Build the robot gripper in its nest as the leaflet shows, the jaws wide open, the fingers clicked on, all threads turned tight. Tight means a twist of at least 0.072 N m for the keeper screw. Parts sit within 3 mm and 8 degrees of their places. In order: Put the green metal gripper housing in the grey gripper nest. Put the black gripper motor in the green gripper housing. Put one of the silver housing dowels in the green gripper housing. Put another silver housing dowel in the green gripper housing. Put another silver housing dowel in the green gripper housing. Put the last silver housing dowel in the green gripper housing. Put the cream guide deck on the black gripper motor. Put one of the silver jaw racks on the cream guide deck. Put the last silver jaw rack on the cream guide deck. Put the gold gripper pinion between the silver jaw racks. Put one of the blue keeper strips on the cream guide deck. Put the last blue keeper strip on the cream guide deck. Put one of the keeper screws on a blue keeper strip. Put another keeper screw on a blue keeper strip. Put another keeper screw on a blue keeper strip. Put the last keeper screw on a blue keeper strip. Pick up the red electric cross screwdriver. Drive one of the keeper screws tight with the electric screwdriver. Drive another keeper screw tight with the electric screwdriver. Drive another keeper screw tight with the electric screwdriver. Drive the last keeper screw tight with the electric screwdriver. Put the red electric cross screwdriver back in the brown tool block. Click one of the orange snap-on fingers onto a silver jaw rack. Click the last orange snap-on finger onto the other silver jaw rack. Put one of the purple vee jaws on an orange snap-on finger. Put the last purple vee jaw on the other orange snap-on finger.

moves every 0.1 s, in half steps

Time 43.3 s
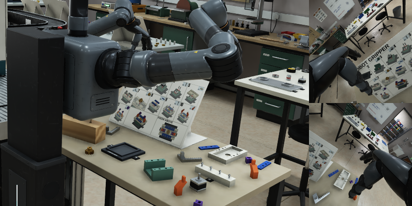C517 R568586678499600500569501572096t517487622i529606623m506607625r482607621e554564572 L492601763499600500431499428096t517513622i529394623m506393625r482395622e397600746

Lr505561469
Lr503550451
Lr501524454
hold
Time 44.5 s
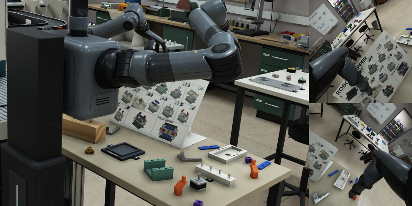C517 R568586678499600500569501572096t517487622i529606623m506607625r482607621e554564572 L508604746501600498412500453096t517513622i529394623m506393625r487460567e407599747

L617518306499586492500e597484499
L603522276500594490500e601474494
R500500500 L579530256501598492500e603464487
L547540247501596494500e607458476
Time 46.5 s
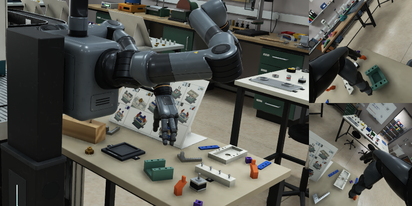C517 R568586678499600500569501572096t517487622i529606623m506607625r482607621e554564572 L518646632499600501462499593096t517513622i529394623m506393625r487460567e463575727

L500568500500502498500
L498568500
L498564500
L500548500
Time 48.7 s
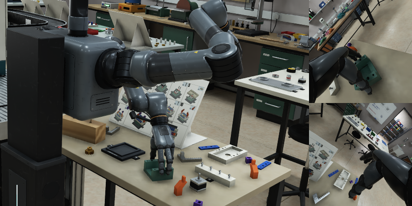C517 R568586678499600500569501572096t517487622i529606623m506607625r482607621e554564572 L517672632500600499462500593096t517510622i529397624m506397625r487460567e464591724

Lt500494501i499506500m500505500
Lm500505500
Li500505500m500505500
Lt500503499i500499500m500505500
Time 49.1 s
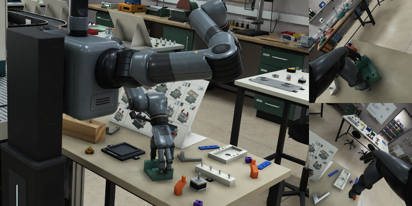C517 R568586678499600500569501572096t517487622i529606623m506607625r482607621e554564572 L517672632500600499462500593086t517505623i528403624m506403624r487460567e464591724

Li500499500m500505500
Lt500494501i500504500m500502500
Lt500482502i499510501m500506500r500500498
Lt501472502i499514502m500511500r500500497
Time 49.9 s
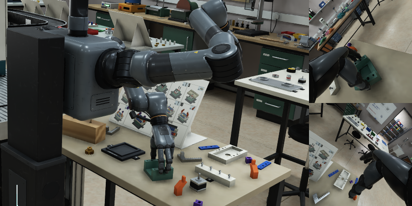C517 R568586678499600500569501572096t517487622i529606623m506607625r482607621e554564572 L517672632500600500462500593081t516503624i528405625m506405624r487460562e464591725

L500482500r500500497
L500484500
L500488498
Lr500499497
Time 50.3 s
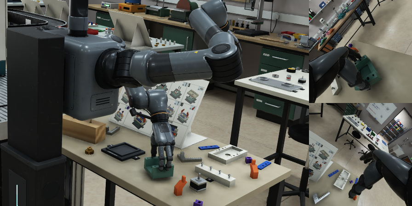C517 R568586678499600500569501572096t517487622i529606623m506607625r482607621e554564572 L517669632500600499462500593081t516503624i528405625m506405624r487460560e464590725

hold
hold
L493490507500506500500
L486484515500512500500t502472500r500498499
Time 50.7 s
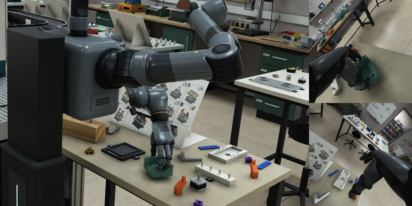C517 R569586678499600500569501572096t517487622i529606623m506607625r482607621e554564572 L516668633500600499465500594081t516503624i528405625m506405624r487459557e464589725

L477482531500522500500
L464482547500534500500
L454482561500544500500
L447482569500550502500
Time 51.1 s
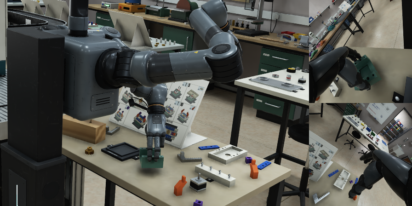C517 R569586678499600500569501572096t517487622i529606623m506607625r482607621e554564572 L508665643500600499491501600081t516502624i528405625m506405624r486457556e459583731

L446482571500554502500
L446484571500554502500
L444486569500554502500
L444486569502554502500e467494520
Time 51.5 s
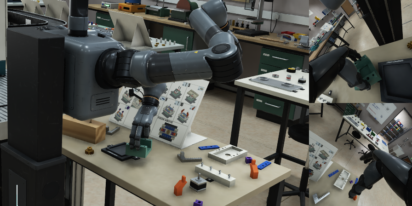C517 R568586678499600500569501572096t517487622i529606623m506607625r482607621e554564572 L496661658500600498530501595081t516502624i528405625m506405624r486457556e449585738

L446488571502554502500e471488518
L448490571501552504500t503472501e472492515
L451494564501548504500e476490513
L457500555502542502500
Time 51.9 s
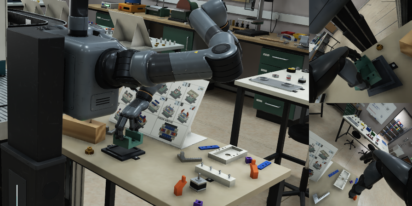C517 R568586678499600500569501572096t517487622i529606623m506607625r482607621e554564572 L486660672500600498563501578081t517503624i528405625m506405624r486457556e442582742

L474512533502526502500
L488524514
L496524503500504502500
L500518500
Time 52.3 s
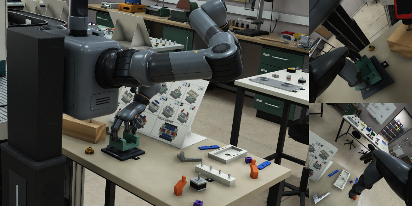C517 R568586678499600500569501572096t517487622i529606623m506607625r482607621e554564572 L483665675499600499569502572081t517503624i528405625m506405625r486457556e441584742

L498508500
L498502500
hold
hold
L498500500502500500500
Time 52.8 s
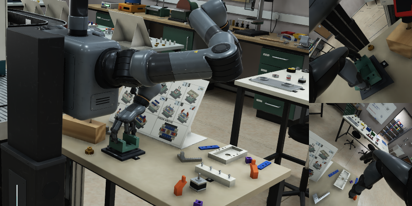C517 R568586678499600500569501572096t517487622i529606623m506607625r482607621e554564572 L483666675499600499569502572081t517503624i528405625m506405625r486457556e441585742

L498504500
L498506500
L498504500
L498502500
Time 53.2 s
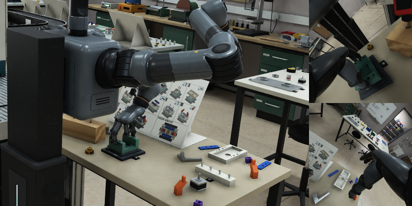C517 R568586678499600500569501572096t517487622i529606623m506607625r482607621e554564572 L483667676499600500569501572081t517503624i528405625m506405625r486457556e441586742

L500502500
L500504500
L500504500
L498504500
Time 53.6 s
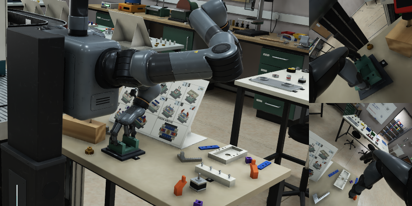C517 R568586678499600500569501572096t517487622i529606623m506607625r482607621e554564572 L483668676499600499569501572081t517503624i528405625m506405625r486457556e441586742

L498506500
hold
L496502503
hold
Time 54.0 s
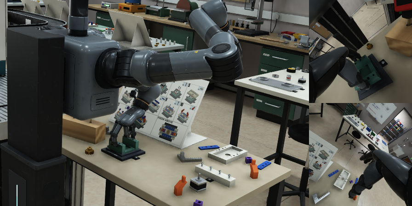C517 R568586678499600500569501572096t517487622i529606623m506607625r482607621e554564572 L483669676499600499569501572081t517503624i528405625m506405625r486457556e441587742

hold
L500500500t501479501i499511501m500511500
Lt500493501i500504500m500504500
Lt500501500i500499500m500499500
Lt500501500i500499500m500499500
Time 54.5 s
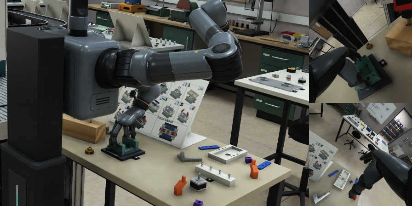C517 R568586678499600500569501572096t517487622i529606623m506607625r482607621e554564572 L483669676499600499569501572085t517505624i528404625m506404624r486457556e441587742

Lt500501500i500498500m500498500
Lt500502500i500498500m500498500
Lt500505499i501494500m500493500r500501502
Lt500506499i501494500m500492500r500501505
Lt500504499i500496499r500501505
Li500499500r500501505
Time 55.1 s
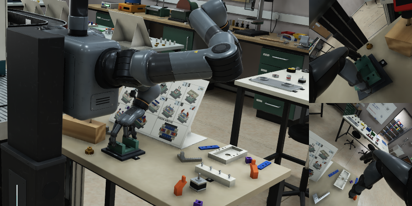C517 R568586678499600500569501572096t517487622i529606623m506607625r482607621e554564572 L483669676499600500569501572096t517511622i529397624m506395625r487458560e441587742

Li500499500r500501505
Lr500501505
hold
hold
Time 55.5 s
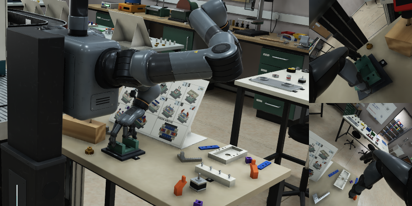C517 R568586678499600500569501572096t517487622i529606623m506607625r482607621e554564572 L483669676499600500569501572096t517511622i529396624m506395625r487459565e441587742

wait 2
L500498500
L500492500
L500484500
L500476500
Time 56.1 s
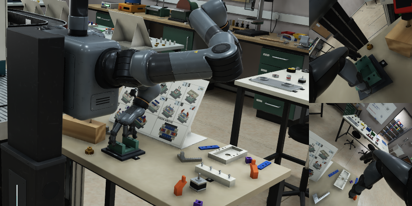C517 R568586678499600500569501572096t517487622i529606623m506607625r482607621e554564572 L483667676499600500569501572096t517511622i529396624m506395625r487459566e441586742

L500470498e498482502
L500468498e497476505
L498472500
L500482500
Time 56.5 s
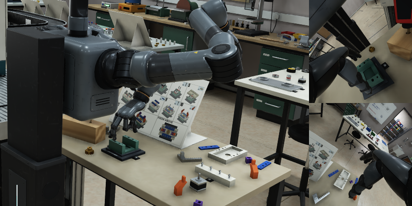C517 R568586678499600500569501572096t517487622i529606623m506607625r482607621e554564572 L483661676499600500569501572096t517511622i529396624m506395625r487459566e440582743

hold
hold
hold
hold
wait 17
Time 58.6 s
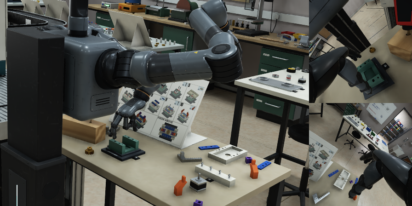C517 R568586678499600500569501572096t517487622i529606623m506607625r482607621e554564572 L483660676499600500569501572096t517511622i529396624m506395625r487459566e440582743

L502490502
L507480503500496500500
L528474507500486500500
L553476513500474500500
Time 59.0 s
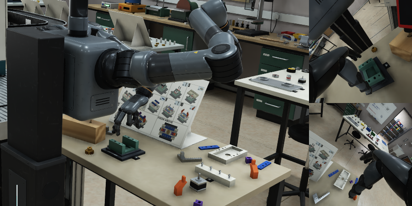C517 R568586678499600500569500572096t517487622i529606623m506607625r482607621e554564572 L487656677499600500564501577096t517511622i529396624m506395625r487459566e440580743

L576492517500464500500
L589508520500458500500e523506490
L593520522500456498500e524514487
L591526522500456498500e526520485
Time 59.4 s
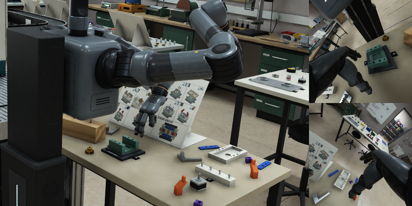C517 R569586678499600500569501572096t517487622i529606623m506607625r482607621e554564572 L506658681499600499537501593096t517511622i529396624m506395625r487459566e445582741

L589534520500456498500e527524483
L585538521500458498500e529524480
L570546516500466498500
L551550511502476498500
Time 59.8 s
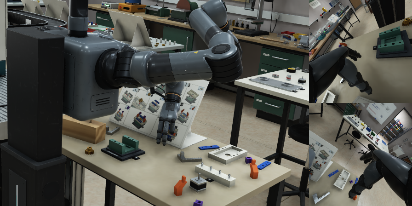C517 R569586678499600500569501572096t517487622i529606623m506607625r482607621e554564572 L523667685499600499511501599096t517511622i529396624m506395625r487459566e451588736

L530542507502486498500
L511530504
hold
L500504500
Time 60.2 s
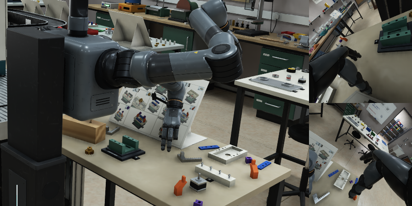C517 R568586678499600500569501572096t517487622i529606623m506607625r482607621e554564572 L525672686499600499506501600096t517511622i529396624m506395625r487459566e453592734

hold
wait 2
L498500500
hold
hold
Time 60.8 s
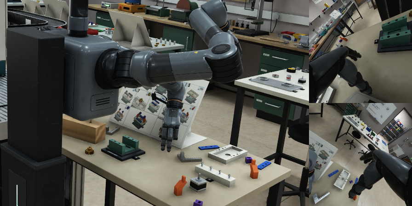C517 R568586678499600500569501572096t517487622i529606623m506607625r482607621e554564572 L525672686500600499506501600096t517511622i529396624m506395625r487459566e453592734

hold
Rr501485501
Rr504457493
Rr505438466
Rr503450449
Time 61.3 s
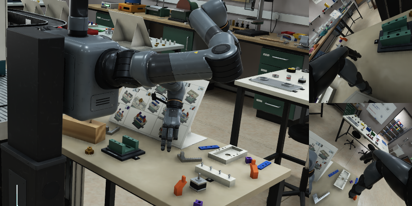C517 R568586678499600500569501572096t517487622i529606623m506607625r486564613e554564572 L525672686500600499506501600096t517511622i529396624m506395625r487459566e453592734

Rr501475457
Rr500495478
Rr500499493
Rr500501495
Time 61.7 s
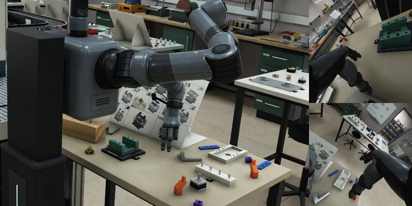C517 R568586678499600500569501572096t517487622i529606623m506607625r487540570e554564572 L525672686500600499506501600096t517511622i529396624m506395625r487459566e453592734

hold
hold
R502502500
R513506502504500497500
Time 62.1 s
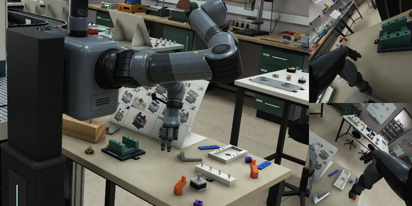C517 R569586678499600500569501572096t517487622i529606623m506607625r487541567e554564572 L525672686500600499506501600096t517511622i529396624m506395625r487459566e453592734

R532514506509500492500
R552524507514500487500
R569534502515498481500
R579542496514492477500
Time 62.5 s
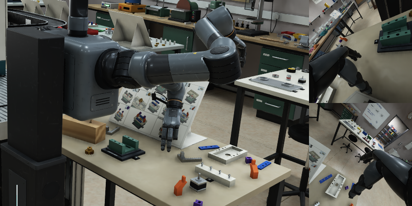C517 R577590679506600507569491572096t517487622i529606623m506607625r487541567e552566568 L525672686500600499506501600096t517511622i529396624m506395625r487459566e453592734

R577548490513488471500
R570554483510482468500
R557560477506476468500
R542562472501472471500
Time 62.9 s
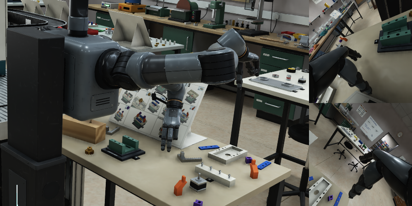C517 R595602676527595518554470579096t517487622i529606623m506607625r487541566e547565560 L525672686500600499506501600096t517511622i529396624m506395625r487459566e453592734

R523560469497472474500
R509556470494472481500
R497548474494476487500
R496534480494482491500
